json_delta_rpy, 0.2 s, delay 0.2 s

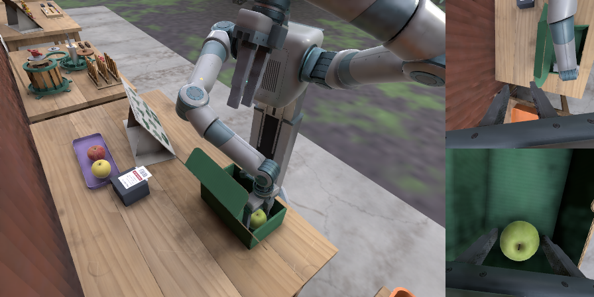R 452 250 37, -1 0 -100, -98 21 1, 98. L 577 205 588, 35 0 -94, -94 1 -35, 46. Base. Camera 984 467 868, -61 -45 -66, -63 78 5

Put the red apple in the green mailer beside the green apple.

{"right": {"position": {"x": -3.6, "y": -2.1, "z": 53.1}}}
